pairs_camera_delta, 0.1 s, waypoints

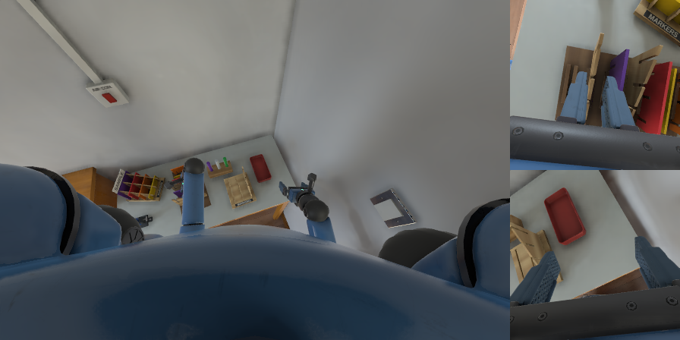R 168 71 768, -14 -28 95, 99 4 16, 94. L -340 112 822, -46 55 70, -39 -83 40, 22. Base. Camera 924, 0 -44 -90

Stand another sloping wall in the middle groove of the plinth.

R: position x=+0 y=+0 z=+0 rotation rx=+0.0 ry=+0.2 rz=+0.6 | L: position x=+0 y=+14 z=+28 rotation rx=+0.0 ry=+0.0 rz=+0.1 | base forward=+0 left=+0 turn_left=+0.0
